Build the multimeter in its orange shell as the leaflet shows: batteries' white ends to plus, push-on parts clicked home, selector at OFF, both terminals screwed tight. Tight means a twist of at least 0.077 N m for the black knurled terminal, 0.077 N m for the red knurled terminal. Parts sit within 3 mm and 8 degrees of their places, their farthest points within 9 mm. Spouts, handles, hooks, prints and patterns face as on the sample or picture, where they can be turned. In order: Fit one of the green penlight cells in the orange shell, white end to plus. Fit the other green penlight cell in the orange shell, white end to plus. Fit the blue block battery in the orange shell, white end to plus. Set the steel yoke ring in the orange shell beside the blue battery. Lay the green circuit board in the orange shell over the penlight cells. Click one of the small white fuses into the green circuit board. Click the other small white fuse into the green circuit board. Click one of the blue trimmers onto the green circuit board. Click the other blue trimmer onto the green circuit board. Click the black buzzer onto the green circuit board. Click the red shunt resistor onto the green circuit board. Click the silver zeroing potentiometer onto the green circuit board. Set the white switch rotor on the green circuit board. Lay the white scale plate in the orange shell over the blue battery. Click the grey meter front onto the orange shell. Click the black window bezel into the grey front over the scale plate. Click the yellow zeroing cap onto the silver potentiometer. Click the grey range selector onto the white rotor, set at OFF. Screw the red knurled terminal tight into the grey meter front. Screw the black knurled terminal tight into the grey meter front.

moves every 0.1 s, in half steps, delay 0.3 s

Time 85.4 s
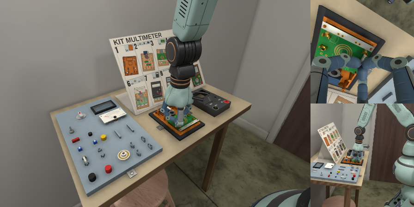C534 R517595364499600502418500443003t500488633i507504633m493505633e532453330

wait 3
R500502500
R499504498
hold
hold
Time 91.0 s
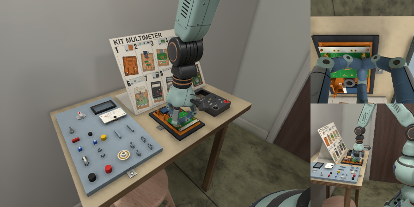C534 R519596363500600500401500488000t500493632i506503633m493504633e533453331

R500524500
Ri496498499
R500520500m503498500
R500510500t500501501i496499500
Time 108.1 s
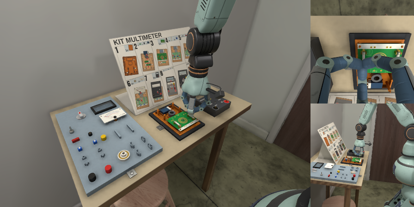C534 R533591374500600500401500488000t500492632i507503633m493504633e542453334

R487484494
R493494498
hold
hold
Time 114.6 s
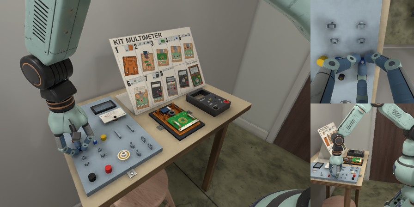C534 R440597338500600500401500488010t500487647i512507647m489506648e494470313

hold
R504486501
R512474504
R543474512
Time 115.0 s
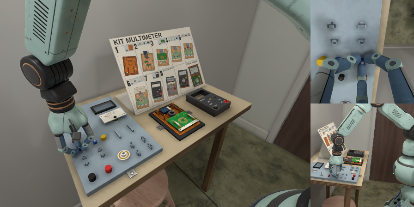C534 R440597338500600500401500488008t500489646i511506646m489505646e494470313

R573478521
R595484528
R604490531
R606494530
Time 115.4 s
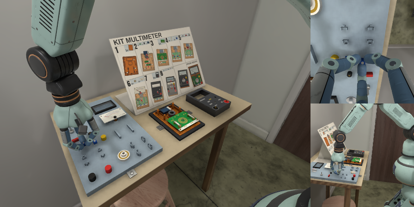C534 R447593340500600500401500488008t500489646i511506646m489505646e497466313

R608494529
R606494530500500500500
R609492531
R607492532
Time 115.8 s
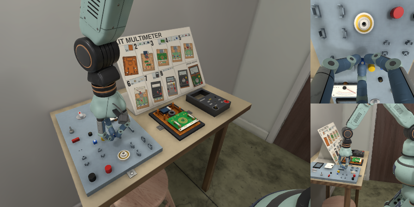C534 R469590346499600500401499488008t500489646i511506646m489505646e508457316

R606494530
R608494529
R604494529500498500500
R602496529
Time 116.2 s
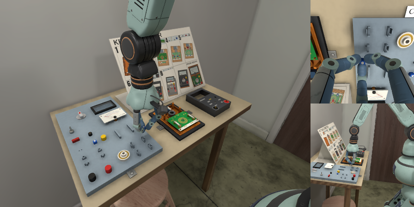C534 R493589353499600500401499488008t500489646i511506646m489505646e521451320

R595500528
R576510522
R554518515499500498500i491493495m512495494
R531522508
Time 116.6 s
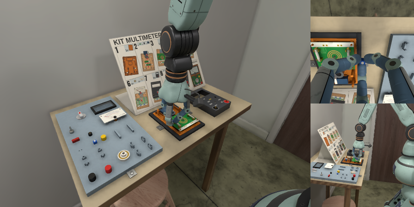C534 R515588359498600500401498487008t500489646i511506646m489505646e533447323

R512518504
R503512501
hold
hold
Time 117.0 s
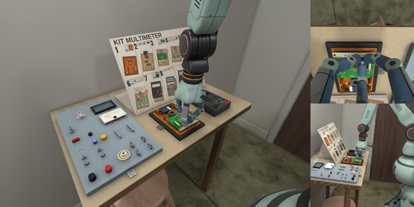C534 R525591361498600499401498487008t500488646i511506646m490505646e538449328

hold
R500500500
R500502500501500502500i489494494
R501506502
R501508502
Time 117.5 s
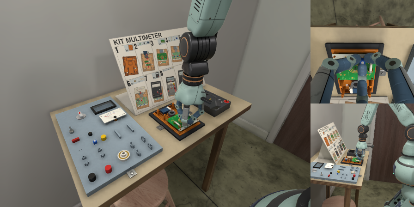C534 R525592362499600500401499487008t500488646i511506646m490505646e538450329

R500510500
R500510500
R500508500498500501500
hold
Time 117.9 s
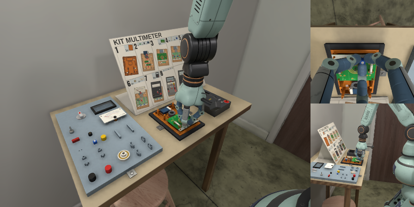C534 R525593362498600500401498487008t500488646i511506646m490506646e538450330

R500500500500500500500
hold
hold
hold
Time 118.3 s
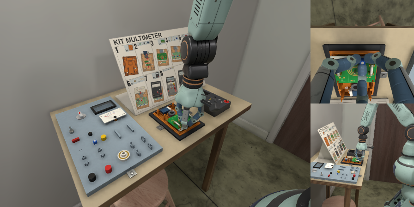C534 R525595362497600499401497487008t500489646i511506646m490505646e537452331

R500500500
hold
Rt500504498i494497497m506498497
Rt500501500i499500500m501500500
Rt500498500i502501500m498501500
Rt500496500i504502500m497502500
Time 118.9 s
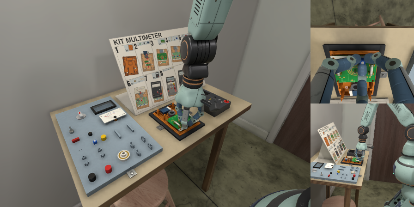C534 R525595362498600500401498487008t500489646i511506646m490505646e537451331

Rt500496500m497502500
Rt500497500
Rt500498500m497502500
Rt500498500
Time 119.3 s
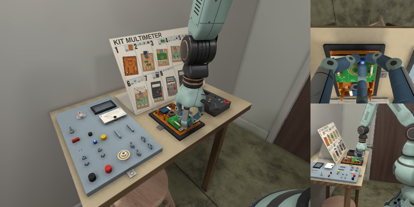C534 R525595362498600500401498487012t500486646i513507646m488507647e537451331

R500494500i501501500
R500488500
R500486500
R500486500
